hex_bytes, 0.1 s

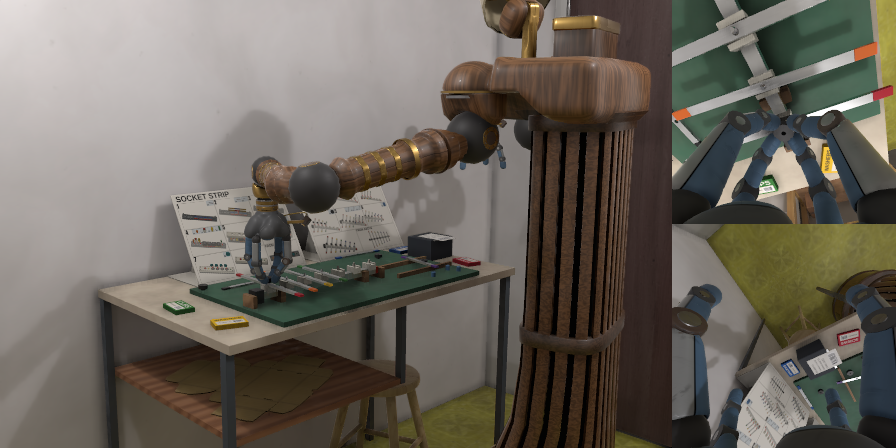R 516 254 2756, 0 100 0, -54 0 -84, 195, tips 0 -110 179, 109 0 179, 0 109 179, -109 0 179. L -183 483 1944, 0 100 0, 90 0 -43, 20, tips 0 19 179, 19 -1 179, -1 -21 179, -20 1 179. Base. Camera 573, 0 17 98, 100 0 0

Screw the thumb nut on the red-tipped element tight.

8008008008008008000008008008008008008008008008008008008008008008007FC800A4DF93800800800800800800800800800800800800800800800
